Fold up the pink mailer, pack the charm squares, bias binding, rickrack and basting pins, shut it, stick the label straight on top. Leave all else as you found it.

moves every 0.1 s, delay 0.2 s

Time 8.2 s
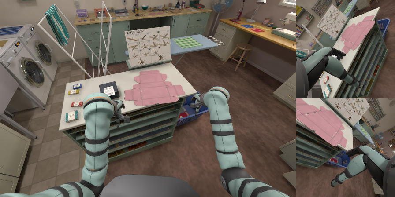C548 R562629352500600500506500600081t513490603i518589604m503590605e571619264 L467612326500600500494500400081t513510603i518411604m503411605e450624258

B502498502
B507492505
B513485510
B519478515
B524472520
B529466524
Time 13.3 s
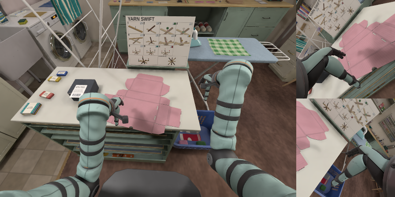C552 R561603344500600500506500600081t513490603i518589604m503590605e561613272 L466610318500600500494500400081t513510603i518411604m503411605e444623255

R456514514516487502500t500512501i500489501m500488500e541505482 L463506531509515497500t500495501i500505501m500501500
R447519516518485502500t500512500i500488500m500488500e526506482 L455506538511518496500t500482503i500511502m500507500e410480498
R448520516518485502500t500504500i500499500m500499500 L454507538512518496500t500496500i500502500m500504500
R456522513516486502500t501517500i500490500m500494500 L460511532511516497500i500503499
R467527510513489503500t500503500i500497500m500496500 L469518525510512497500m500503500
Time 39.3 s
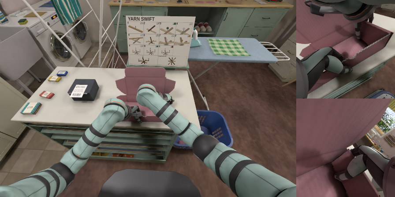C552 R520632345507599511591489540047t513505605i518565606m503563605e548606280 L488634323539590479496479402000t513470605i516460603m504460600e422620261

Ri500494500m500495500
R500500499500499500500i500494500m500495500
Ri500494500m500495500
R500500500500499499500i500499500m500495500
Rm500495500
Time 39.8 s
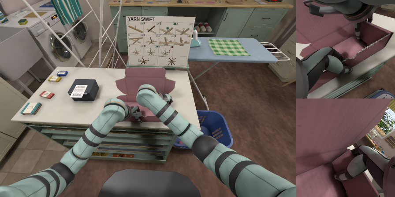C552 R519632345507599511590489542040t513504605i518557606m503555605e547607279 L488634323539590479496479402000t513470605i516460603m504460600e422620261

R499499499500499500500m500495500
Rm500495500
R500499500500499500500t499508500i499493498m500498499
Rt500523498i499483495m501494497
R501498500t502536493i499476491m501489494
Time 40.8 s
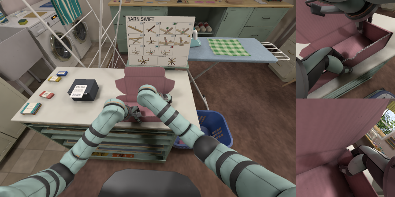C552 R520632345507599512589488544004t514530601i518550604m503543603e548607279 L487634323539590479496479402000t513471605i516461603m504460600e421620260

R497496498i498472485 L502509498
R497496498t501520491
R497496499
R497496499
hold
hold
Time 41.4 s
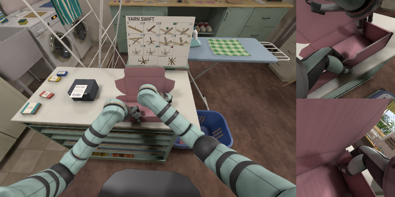C552 R520632345508599512589488544003t515528603i518547606m503540605e548607279 L487634323539590479496479402000t512471605i516461603m504460600e421620260

R496499499
R496501499500500499500
R496503498e496502497
R496504498501499499500e497503496
R497506498
R497508498500499499500t499520491
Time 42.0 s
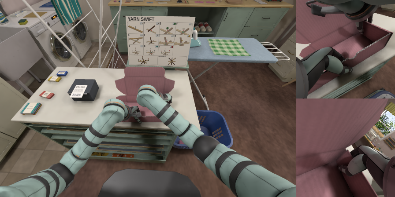C552 R520632345509599512589487543003t515528603i518547606m503540605e547607279 L487634323539590479496479402000t512471605i516461602m504460600e421620261

Rt501523489i498475487m501490494
hold
R497507499499500501500
hold
Rt500517493i499480490m500491495
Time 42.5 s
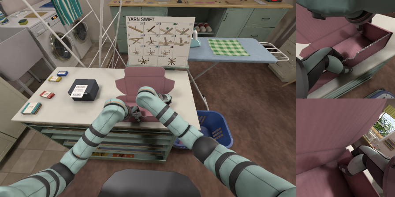C551 R520633346511598514589484544003t515529602i517547606m504541605e547607279 L488634324539590479496479402000t512471605i516461603m504460600e422620261

R498506499499500501500t500506498i500493497m500497498
R499505499499501502500t500499500i500501500m499500500
R499504500t499499500i500501500m499500500
R500502501499501501500t499497501i500501500m500501500
R501500501499501502500t499497500i500501499m500501499
R501498501499502502500t499493501i500507500m499508500
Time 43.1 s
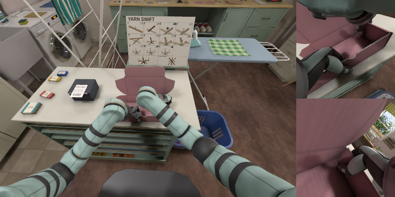C551 R520633345510599513589486543006t516528602i518550606m504543605e547608279 L488634324539590479496479402000t513471605i516461603m504460600e422620261

Rt497485502i500514499m499521501e502498502
R502496500500500501500t497481502i500516499m499522500
R502487500500498503500t498488501i500511499
R501479499499495504500t499496500i500505500m500506499
R500476498498492504500t500502500e502500500
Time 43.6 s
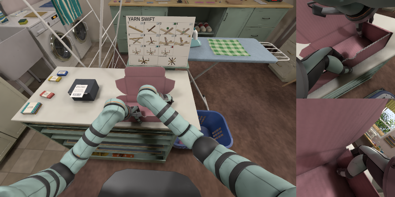C552 R521633345507599512590489541035t514514604i518562605m504561606e548607279 L488634323539590479496479402000t513471605i516461603m504460600e422620261

R500477498498490504500
R502479498497485505500
R504483497495479506500e518502500
R507490496494474505500t499501500e531499504
R509496497494472502500e542494508
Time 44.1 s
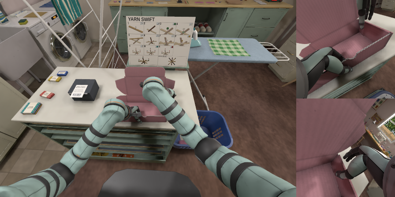C551 R520621344497600508582498557043t513511604i518567605m503567605e551608279 L488634323539589479496479402000t513471605i516461603m504460600e422620261

R507503499496482501500e533493506
R503510500498494500500
R501512500
R501515500
R501515500t500500501
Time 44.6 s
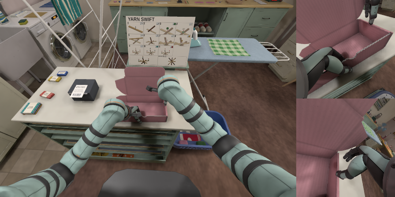C551 R523620342492600498556506582043t512512604i518567605m504567605e565606281 L488635324539590479496479402000t512471605i516461603m504460600e422620261

hold
R501515501
Rt500500502
Rt500500502
R501513500502500498500t500498502i500501500m500502500
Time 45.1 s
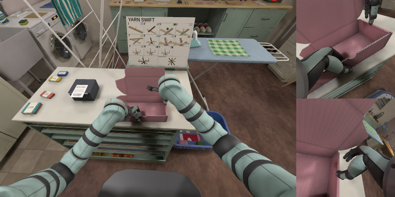C551 R523620343490599497556508582042t513512603i518567605m504567605e566606282 L488635324539590479496479402000t513470605i516460603m504460600e422620262

R503503500503498498500
R506492499504495499500
R513487496508484500500t498497501
R520488492512471502500t499500500
R524493490514463503500t500501499
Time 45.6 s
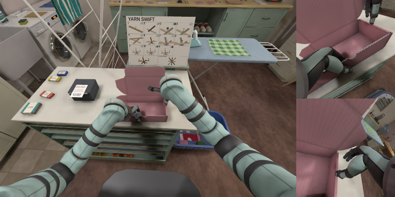C552 R524618342490599498553507585045t513510605i518568605m503568605e568606280 L488634323539589479496479402000t513471605i516461603m504460600e422620261

R525495491514459503500t500501499
R523496496515457503500
R519497504516457504500
R514498515516458504500
R509499525516460505500e525461504
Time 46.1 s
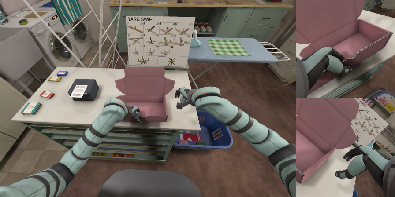C551 R535615338482597513487484598045t513511605i518568605m503568605e605596268 L487634324539590479496479402000t513471605i516461603m504460600e422620261

R507499528515466505500e513462516
R507499528513474504500e497487516
R505499526512476504500e480519513
R496500524510470505500e463531522
R483501523509463507500
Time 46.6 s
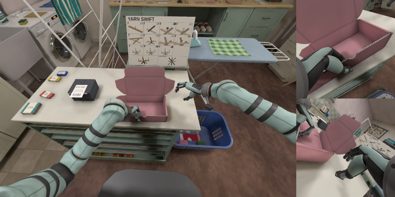C552 R539614349463591521432459561045t513510605i518568605m503568605e615580269 L488634323539590479496479402000t513471605i516461603m504460600e422620261

R479500510506470507500
R487498492503486503500
R496497481
R498498478
R495499480
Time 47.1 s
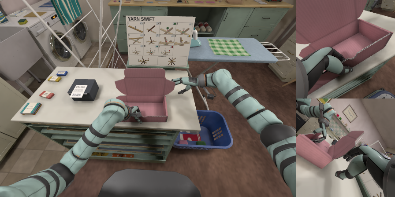C552 R533614355446584510418445516045t513510605i517568605m503568605e598589281 L488634323539589479496479402000t513471605i516461602m504461599e422620260

R490500482i501501500
R486500485500500500500
R482499488501501500500i502504500
R479498493502504500500i502506500
R478498497504509499500
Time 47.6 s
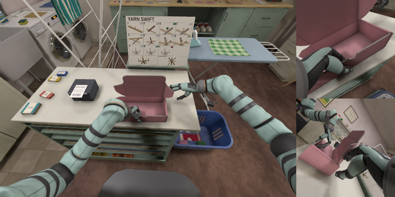C552 R530614346447584511418446516044t513510605i516565605m503568605e603592274 L487634323539590479496479402000t512471605i516461602m504461600e421620261

R476498501505512498500i501505501m501503501
R476498505506513498500m501506502e500498503
R480499510505510498500i500499500m501505501
R485499515504506499500m501505501
R491500513502504500500i499498500
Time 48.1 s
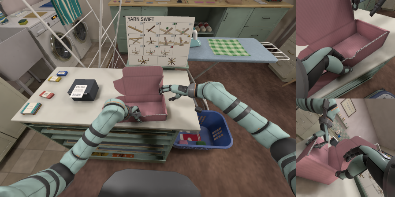C552 R519613345451584524420446525045t513511605i519570605m503565605e603593273 L487634324539590479497479402000t513471605i516460603m504460600e421620261

Ri499499500m500505500
R499499493499500499500
R500498480497499498500m499504500
R500497472495500497500
R500497469493503496500
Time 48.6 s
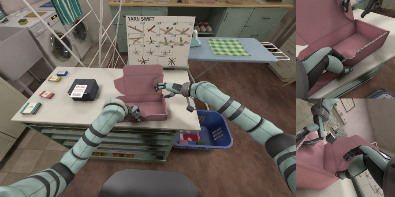C552 R514613348454583532422446530046t513511605i518568605m504569605e601593275 L488634323539590479497479402000t513470605i516460603m504460600e422620261

R499498469489510493500m499499500
R498498470485519489500m500497500e499507494
R498497475485525489500 L501506497
R498496482487525490500 L501500497
R498497489491518493500 L501498498
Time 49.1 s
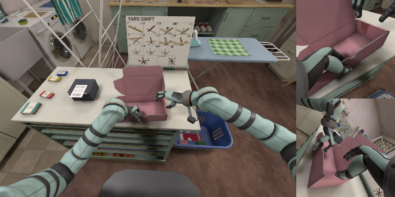C552 R515613331469593522422462550046t513511605i518568605m503570605e606591271 L488634324539590479497479402000t513470605i516460603m504460600e422620261

R499498495496509497500
L501499498i501508497
hold
hold
hold
